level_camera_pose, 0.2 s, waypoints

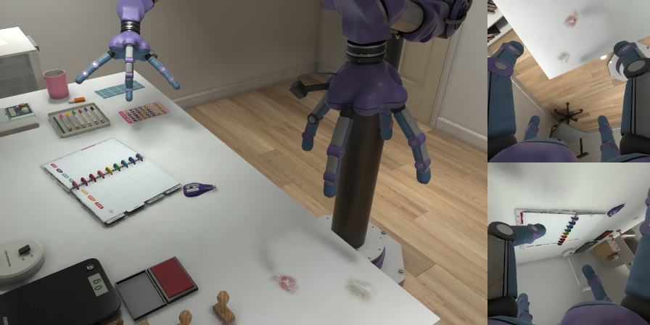R -357 545 1260, 2 71 -70, 24 -68 -69, 101, tips 0 -67 179, 146 0 157, 0 54 179, -146 0 157. L 206 421 661, 9 100 -4, -78 9 62, 195, tips 0 110 179, 110 0 179, 0 -110 179, -110 0 179. Camera 726, 0 55 84, 100 1 0
R411636565502571430524432431101t500500500i500500500m500500500r500500500 L552605415509600496422509562195t500500500i500500500m500500500r500500500

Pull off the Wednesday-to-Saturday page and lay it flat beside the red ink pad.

R408640563493562422518424438079t500512500i501500500m500487500r499500500 L561605409511599495419512557195
